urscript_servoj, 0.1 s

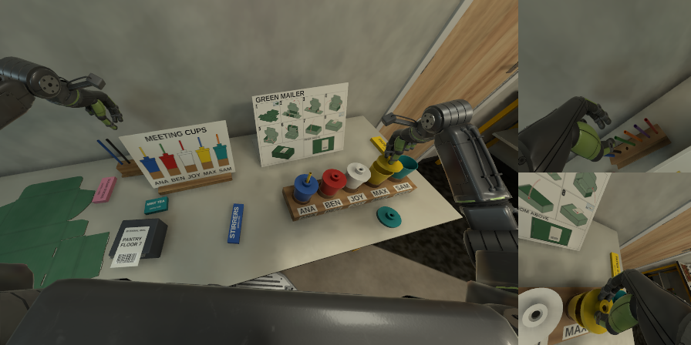R joints 38 50 -19 90 39 -93 24, 518 -436 172, -21 -5 -98, 94 -30 -19, 19, tips 15 27 124, 23 59 124, 5 64 126, -10 43 56, -22 42 51. L joints 97 74 -94 81 75 -58 27, 550 514 260, 1 0 -100, -96 -27 -1, 24, tips 15 -28 124, 24 -67 126, 7 -66 125, -10 -40 66, -22 -39 59. Torso joints 473. Base. Head 3 54. Camera 96 4 632, 59 3 -81, 5 -100 0
servoj([0.6719, 0.8657, -0.3279, 1.5780, 0.6729, -1.6227, 0.4245]) # right
rq_move(204) # right
set_thumb([0.015, 0.027, 0.124]) # right
set_index([0.023, 0.059, 0.124]) # right
set_middle([0.005, 0.064, 0.126]) # right
set_ring([-0.010, 0.043, 0.056]) # right
set_little([-0.022, 0.042, 0.051]) # right
servoj([1.6844, 1.2829, -1.6391, 1.4123, 1.3147, -1.0172, 0.4789]) # left
rq_move(192) # left
set_thumb([0.015, -0.028, 0.124]) # left
set_index([0.024, -0.067, 0.126]) # left
set_middle([0.007, -0.066, 0.125]) # left
set_ring([-0.010, -0.040, 0.066]) # left
set_little([-0.022, -0.039, 0.059]) # left
set_torso([0.473])
set_base([0.000, 0.000, 0.0000])
set_head([0.0510, 0.9408])

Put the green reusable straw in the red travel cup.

servoj([0.6715, 0.8665, -0.3273, 1.5791, 0.6734, -1.6233, 0.4247]) # right
rq_move(244) # right
set_thumb([0.014, 0.040, 0.121]) # right
set_index([0.022, 0.058, 0.124]) # right
set_middle([0.005, 0.053, 0.121]) # right
set_ring([-0.010, 0.042, 0.057]) # right
servoj([1.6197, 1.2741, -1.6518, 1.3602, 1.2966, -0.9407, 0.4895]) # left
rq_move(194) # left
set_thumb([0.015, -0.027, 0.124]) # left
set_middle([0.007, -0.067, 0.125]) # left
set_little([-0.021, -0.039, 0.059]) # left
set_base([0.000, 0.000, 0.0002])
